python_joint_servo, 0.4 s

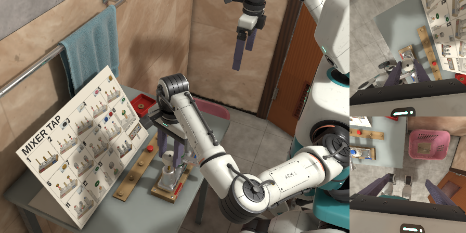R joints 128 25 -91 92 125 -103 71, 389 -86 269, 0 0 -100, 0 -100 0, 128. L joints 110 63 -90 97 102 -106 -68, 443 355 158, 0 0 -100, 97 -23 0, 43. Torso joints 197. Camera 167 950 942, 30 -66 -69, -89 -45 4
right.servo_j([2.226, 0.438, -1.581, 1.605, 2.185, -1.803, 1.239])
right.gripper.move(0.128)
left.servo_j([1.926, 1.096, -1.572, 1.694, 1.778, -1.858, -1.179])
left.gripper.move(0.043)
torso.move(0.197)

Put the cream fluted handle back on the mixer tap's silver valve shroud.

left.servo_j([1.918, 1.097, -1.574, 1.697, 1.773, -1.848, -1.174])
left.gripper.move(0.033)
